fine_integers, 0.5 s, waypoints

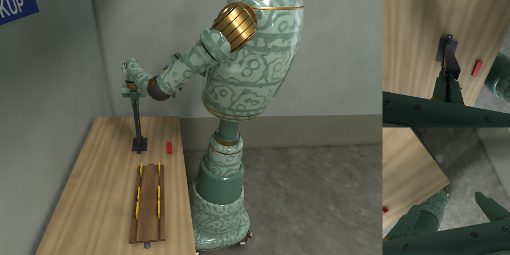R 374 -293 946, 0 0 -100, 0 -100 0, 110. L 469 61 999, 0 0 -100, -92 -39 0, 5. Base. Camera -42 914 1574, 20 -79 -58, -96 -28 5
37361,-29321,94566,-31413,0,3,11000,46887,6143,99938,26172,-17343,-2,472,0,0,0

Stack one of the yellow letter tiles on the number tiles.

37343,-29308,94571,-31410,0,0,11000,46822,6176,96736,26184,-17348,96,0,9,-12,-2
